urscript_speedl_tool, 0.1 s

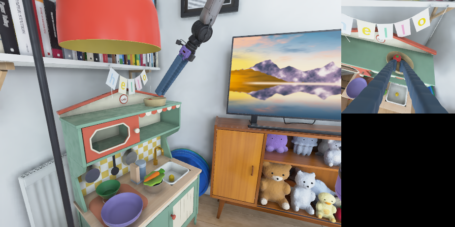R -62 105 1027, -54 77 34, 54 1 84, 12. Camera 1209, 0 24 97, 100 1 0

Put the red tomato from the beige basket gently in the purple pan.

speedl(in_tool([0.065, -0.001, 0.078, -0.04, -0.14, 0.02]), a=5)
rq_move(239)
